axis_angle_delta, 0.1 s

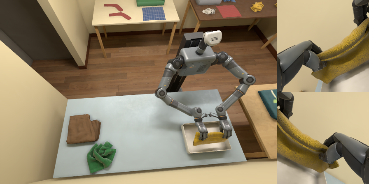R 712 -98 171, 70 -4 -72, 71 -5 70, 6, tips 17 36 123, 24 57 124, 6 59 124, -13 53 121. L 725 80 171, 69 -4 -72, -72 5 -69, 5, tips 18 -37 122, 25 -59 124, 6 -60 124, -13 -55 121. Base. Camera 807 -653 1329, -46 7 -88, 15 99 0

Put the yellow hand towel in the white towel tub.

right position: 1.6 -0.2 -2.0; gripper: 0.0; thumb: 0.1 0.7 -0.2; index: 0.0 -0.6 -0.2; middle: 0.0 -0.3 -0.1; ring: 0.0 0.0 0.0
left position: 1.5 -0.1 -2.0; rotation: -0.66 -0.51 -0.56 0.1; gripper: 0.0; thumb: 0.0 -0.6 -0.2; index: 0.0 0.4 -0.1; middle: 0.0 0.2 -0.1; ring: 0.0 0.0 0.0
base: 0.0 0.0 0.0
